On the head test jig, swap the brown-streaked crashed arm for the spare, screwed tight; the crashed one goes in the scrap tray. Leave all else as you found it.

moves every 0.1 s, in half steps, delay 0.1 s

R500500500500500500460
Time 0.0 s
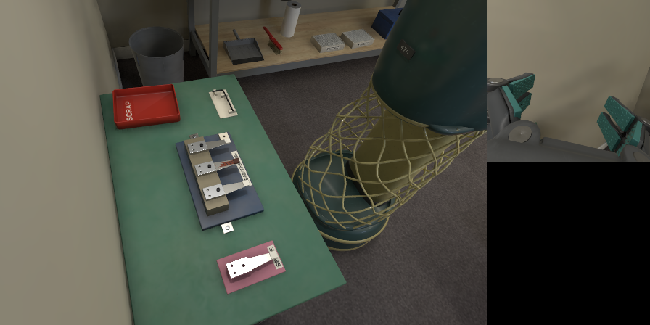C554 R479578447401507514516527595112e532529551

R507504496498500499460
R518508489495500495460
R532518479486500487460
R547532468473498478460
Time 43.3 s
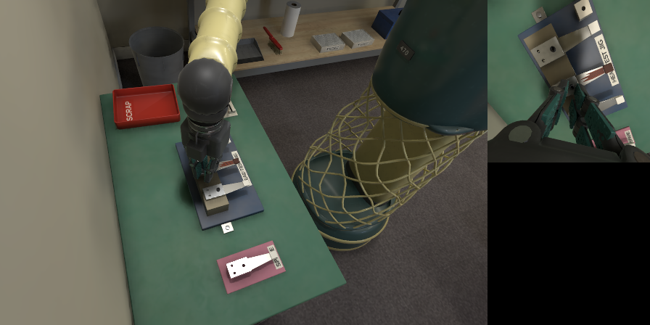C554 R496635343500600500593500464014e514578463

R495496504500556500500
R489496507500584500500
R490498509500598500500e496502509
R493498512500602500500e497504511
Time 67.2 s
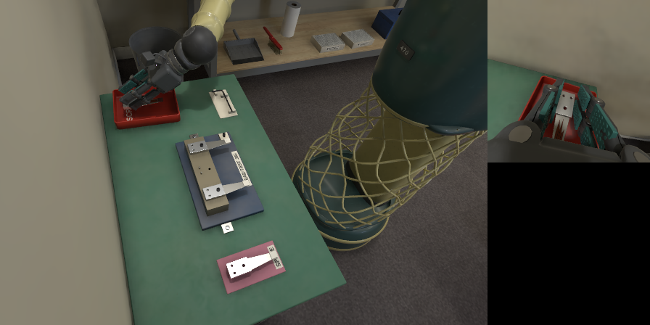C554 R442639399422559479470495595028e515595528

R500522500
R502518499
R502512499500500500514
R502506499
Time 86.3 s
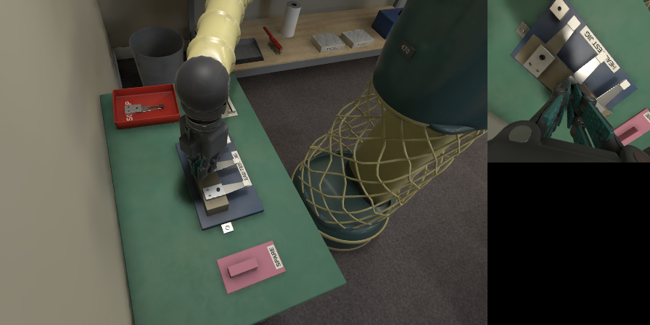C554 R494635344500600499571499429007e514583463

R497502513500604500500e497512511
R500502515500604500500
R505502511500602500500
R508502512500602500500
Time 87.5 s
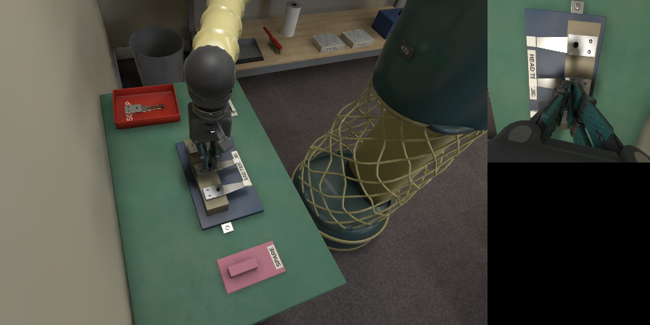C554 R497635351500600499400500492007e513588471

R516502491500598500500e503514495
R514502490499598498500e503516489
R513502488499600498500e504514491
R511502487499600498500e504512491
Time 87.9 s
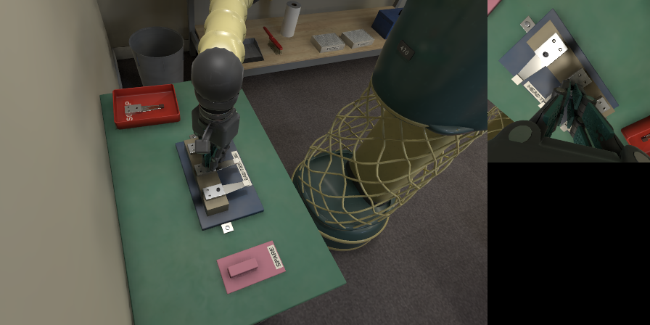C554 R500635351500600500421500561007e513590470

R510502485499602498500e505514486
R506502484499602498500e505516482
R504502482500602500500e506514484
R502502483498602501500e505516482
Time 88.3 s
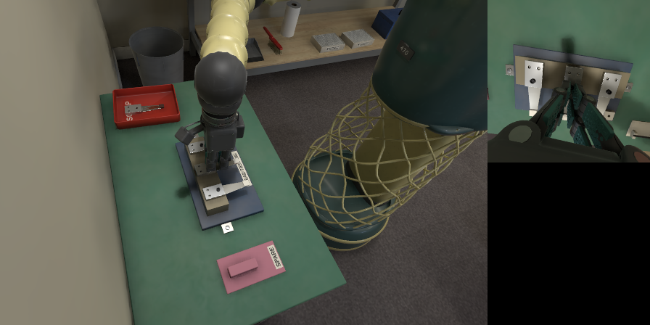C554 R502635348500600500486500599007e514593467

R499502482498602499500
R496502485498602499500
R494502485499602498500
R495502489500578500500e506514490
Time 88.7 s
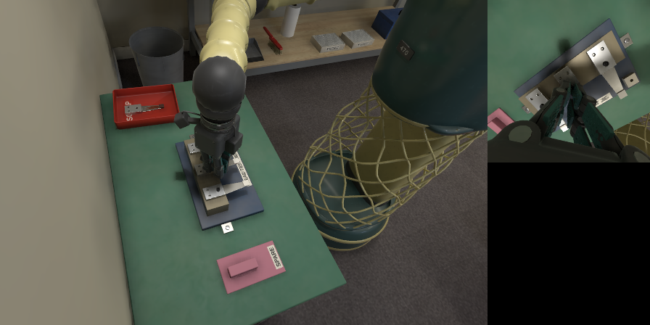C554 R501635345500600499559501581007e515595464

R498502494498538501500
hold
hold
R500500500500500500500
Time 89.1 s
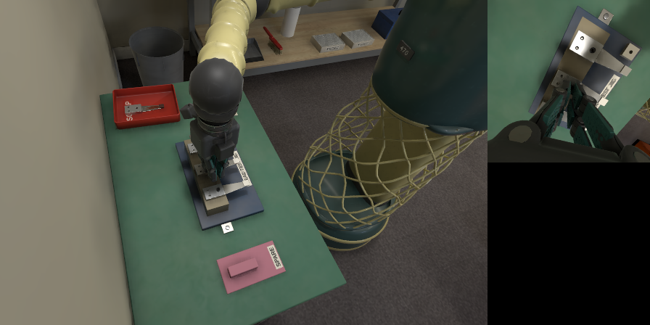C554 R500635344500600499584501555007e516596462

hold
hold
hold
R502500499500500500507
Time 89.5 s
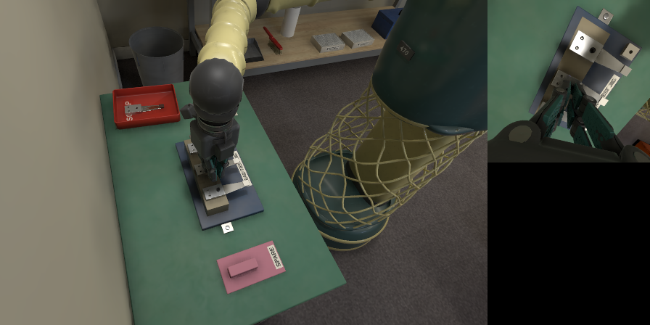C554 R500635344500600499584501554007e515596462

hold
hold
hold
R500498500500496500500
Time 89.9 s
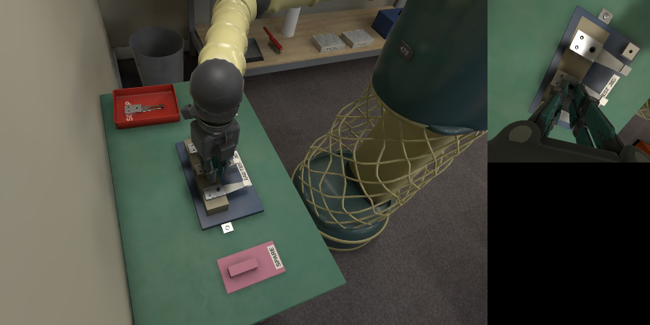C554 R500635344500600499584501554014e516596462

R504500501499464498500e494468508
R512502505499424498500
R511500511500404500500e489444522
R508500514500398500500e491454519
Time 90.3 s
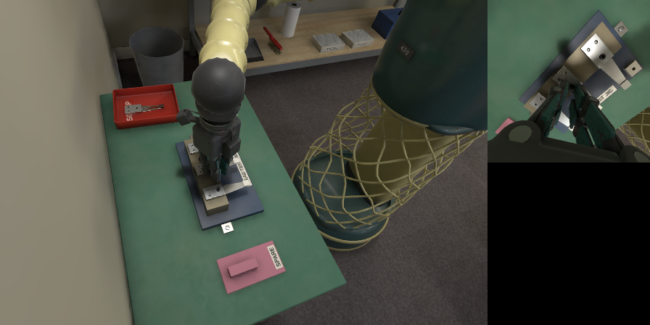C554 R502635344500600499558500582014e515592464

R502500514500398500500
R502500514499398498500
R498498515500398500500
R495498514500398500500
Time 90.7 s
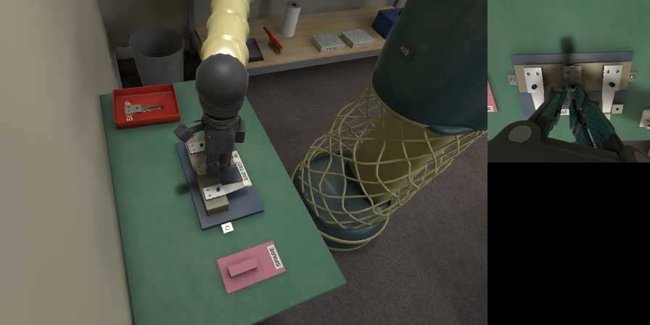C554 R502635348500600499485501599014e513585467

R494498514500398500500e497498511
R491498511500398500500e498502509
R490498509500400500500e498498509
R489498507500402500500e498492509
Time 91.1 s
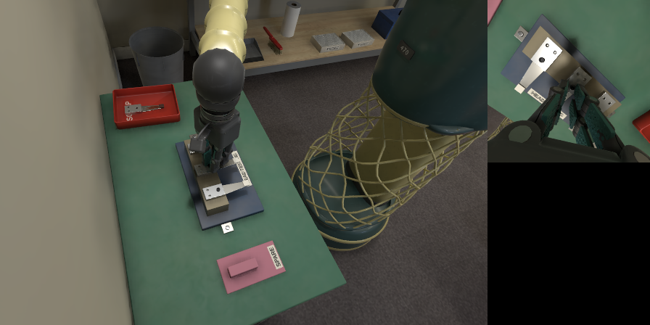C554 R500635350500600499420501560014e512584470

R488500503500402500500e499494504
R484498502500402500500e499492498
R485500500500402500500e500494500
R486498495500402500500e501494498
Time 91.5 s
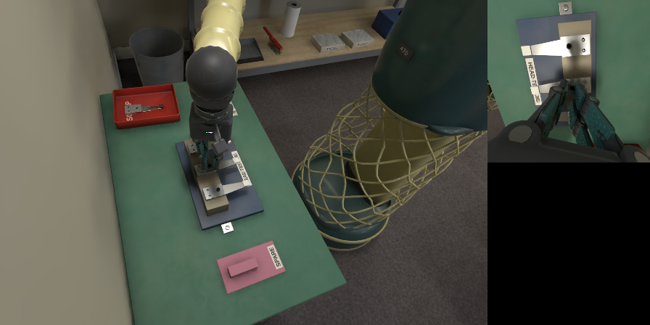C554 R498635351500600500400500491014e512582471

R488498493500402500500e502500493
R489500491500402500500
R491502490500402500500
R491498488499402502500
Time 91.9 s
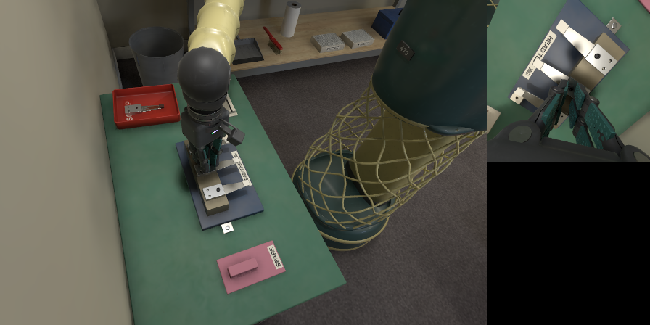C554 R495635350501600500433500426014e512581469

R494498487499402502500e503500487
R499500488500400500500e503502489
R500502485500398500500e504500482
R502500485501398502500e502498485
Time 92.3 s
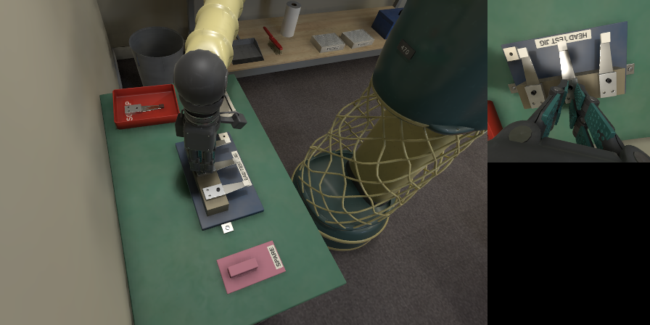C554 R494635347500600499502499400014e513580467

R505496486501398502500e503494489
R507502488500398500500
R508498490500398500500
R511502493500412500492
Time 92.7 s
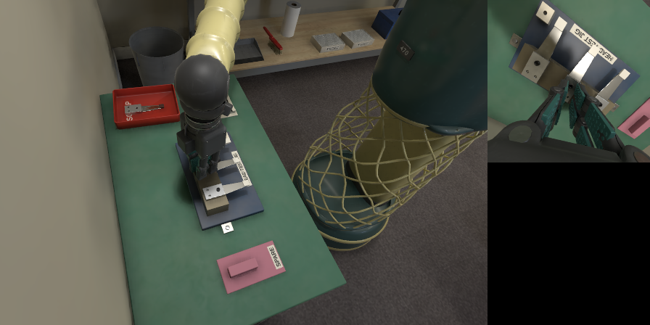C554 R495635344500600499571499430014e514580464

R507498494500450500500
R503498497
hold
R500498500498514501500
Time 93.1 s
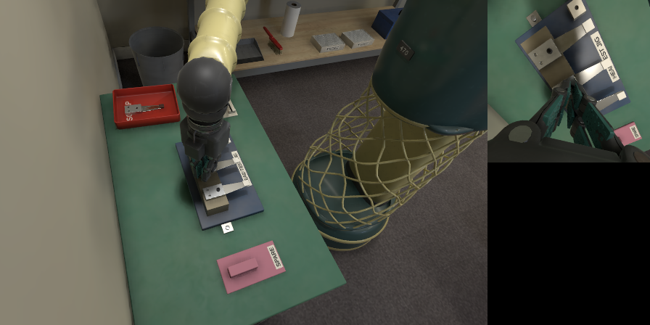C554 R496635343500600500590500456007e514579463

R497498503500554500500e500506506
R491500506500590500500
R494500510500604500500
R495500512500606500500e497504513
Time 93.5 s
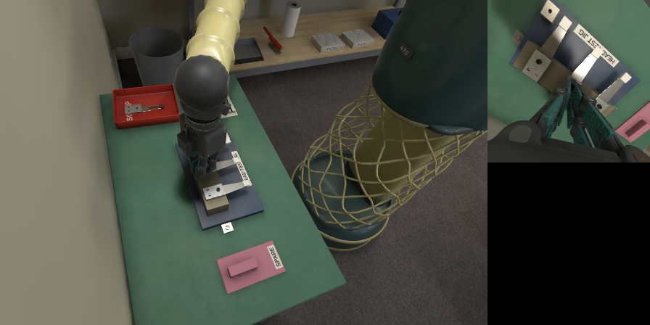C554 R494635345500600499561500421007e514580464

R499500513499604498500e497510511
R502500514499604498500e497510511
R506500513500604500500
R509500512500602500500
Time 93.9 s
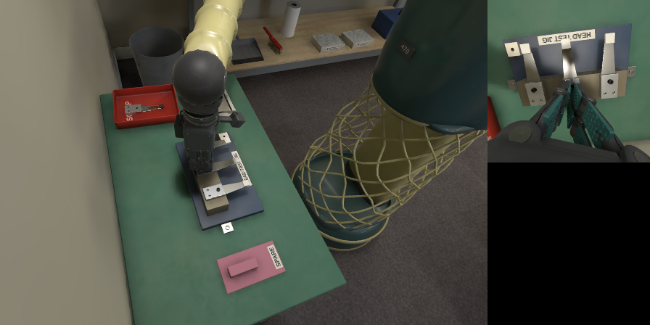C554 R493635348500600499488499401007e513581467

R511500509499600498500
R513500509501600498500
R514500506501600498500e498508507
R516500504499600498500e498510509
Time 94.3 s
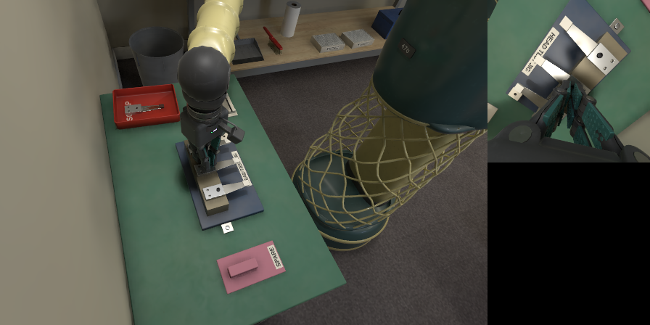C554 R495635351500600500424500435007e512580470

R517500502499600498500e499508504
R518500499499600498500e500508500
R518500497500600500500e501512502
R517500493499600498500
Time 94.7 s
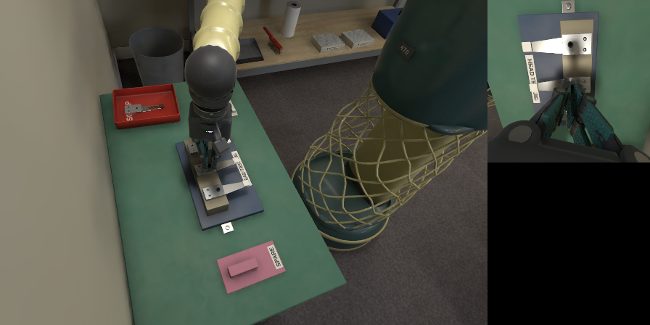C554 R498635352500600500400500504007e512582471

R516502491499600498500
R516502489499600498500
R515502486499600498500e502506493
R512502484499602498500e503510489
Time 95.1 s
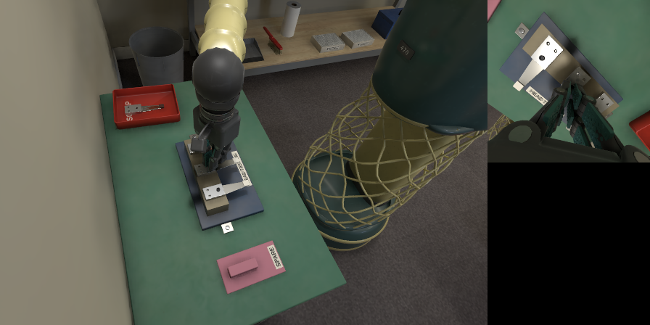C554 R501635350500600500430500571007e512583470

R510502483499602498500e504512484
R508502483498604499500e503510487
R504502482498604501500e503508489
R502502483499604498500e504508484
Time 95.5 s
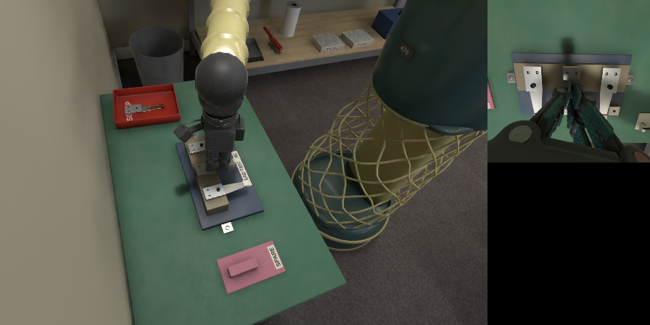C554 R502635347500600499499501600007e513584468

R500502484499604498500e505510486
R496502485498602501500e504514484
R494502487498600501507
R495502491498572499500
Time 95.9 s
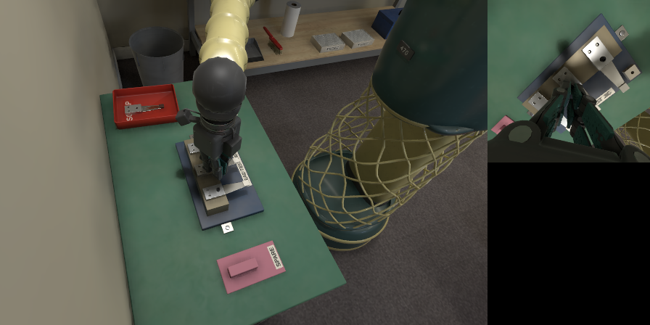C554 R501635345500600500561500579007e514586464

R499502496498532499500
hold
R500500500500500500500
R505500503500468500500
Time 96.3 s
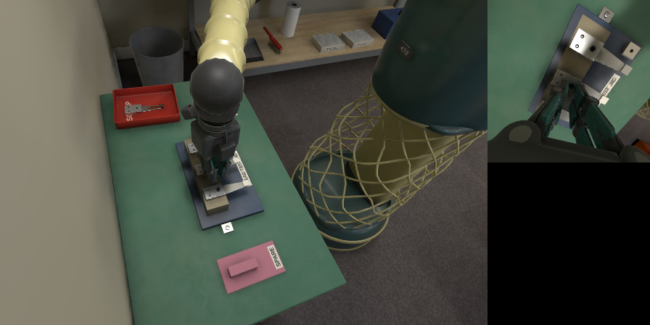C554 R500635344500600499584501555014e514586464

R510498506500424500500
R509498512500402500500
R506498515500398500500e496496516
R504500514500398500500e497500511
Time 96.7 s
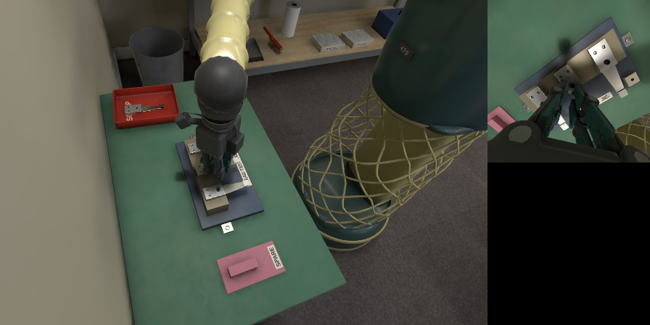C554 R502635345500600499542501591014e514585465

R502500514500398500500e497500511
R498500515500396500500e496496518
R495500514500396500500e497494511
R493498512500398500500e497492513
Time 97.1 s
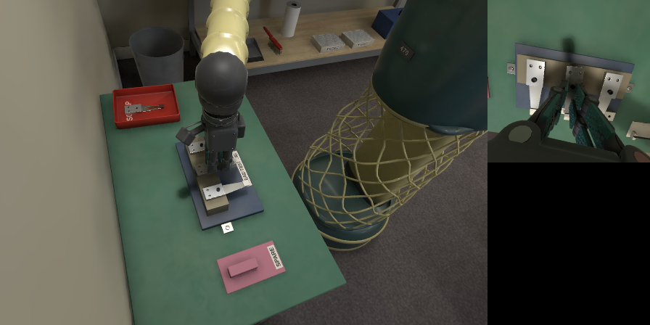C554 R502635348501600499475501597014e513584468

R492498510500400500500e497492513
R490498509500402500500e498496509
R488498508500402500500e499498504
R486498504500402500500e500494500
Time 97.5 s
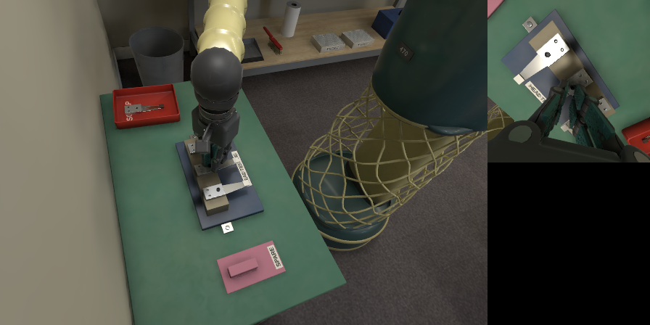C554 R500635351501600499411501545014e512583471

R488500501501402502500e500496500
R487500499499402502500
R487500497500402500500
R486496494500402500500
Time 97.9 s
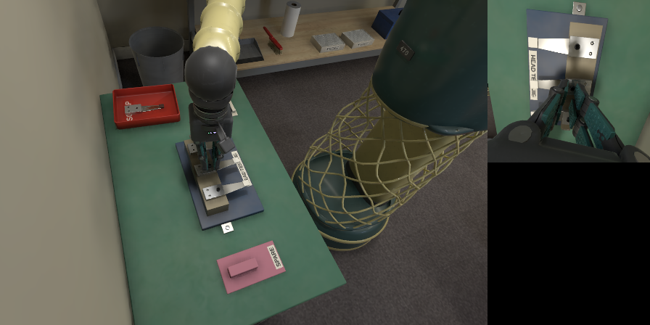C554 R497635351500600499404500473014e512582471

R489500491500402500500e503498487
R491500490500402500500e501502489
R491500490500402500500e503500487
R494500487501400502500
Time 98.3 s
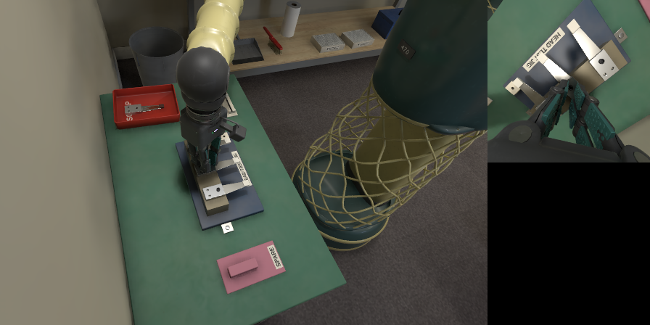C554 R494635349500600500448500415014e513581469

R496496485499400502500
R502502485500398500500
R503500487500398500500e503498487
R505500486500398500500e504506491
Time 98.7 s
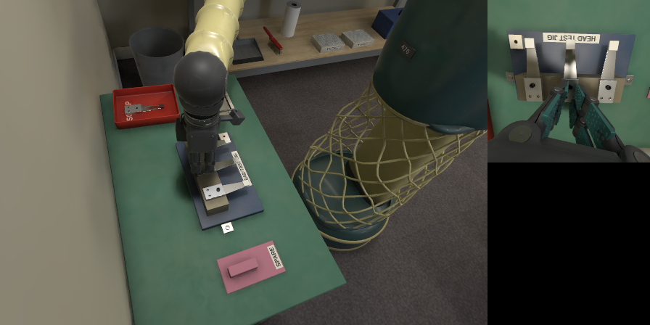C554 R494635346500600500521500402014e513580466

R507500488500398500500
R509498489500398500500
R512502491501412502500
R507500494498450501500
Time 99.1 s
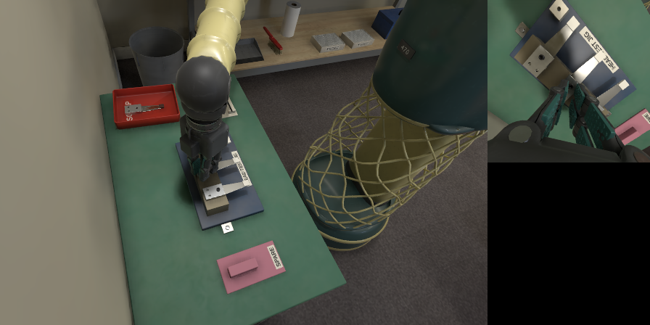C554 R495635343500600500583500444014e514580463

hold
R500500500500500500500
hold
R500500500500500500493
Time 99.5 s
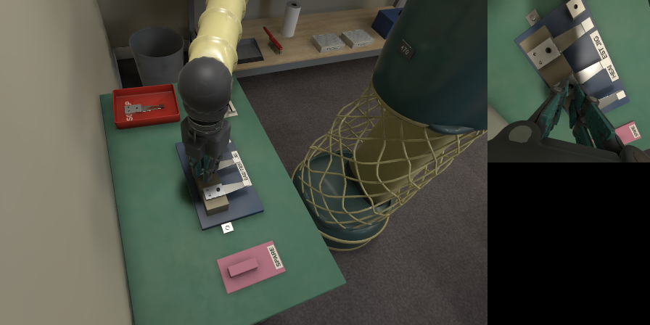C554 R496635343500600499589500455014e514579463

hold
hold
hold
R502498499500514500500
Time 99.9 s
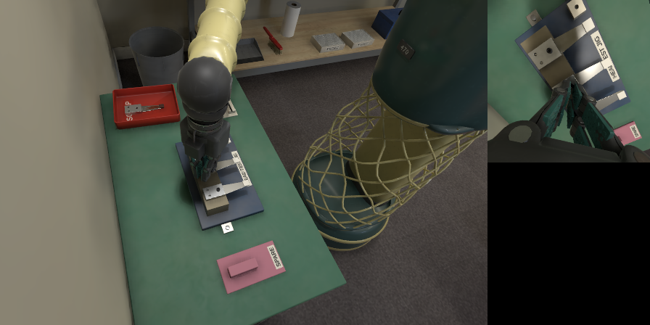C554 R496635343500600499590500455007e514579463

R497498503500554500500e499504504
R494500508500590500500
R494500510500602500500
R497500511500604500500e498504509
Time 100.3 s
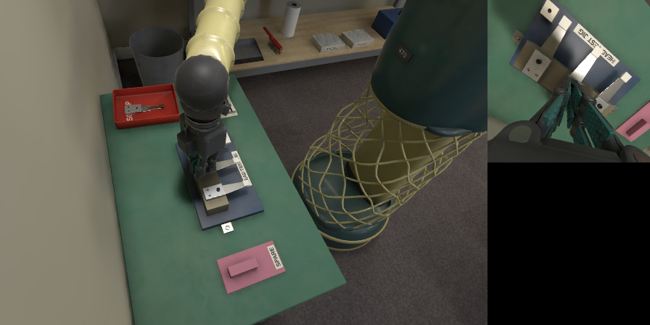C554 R494635345500600499560500420007e514580464

R499500513499604498500e497508511
R502500514499604498500e497508511
R506500513499604498500
R509500512500602500500
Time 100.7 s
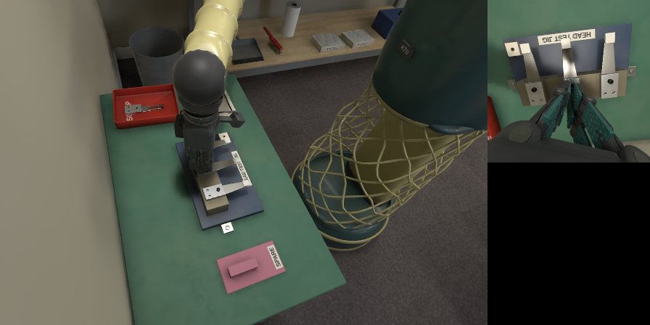C554 R493635348500600499488499401007e513581467

R511500509502600499500
R515500508501600498500e498510509
R516500506499600498500
R516502504499598498500
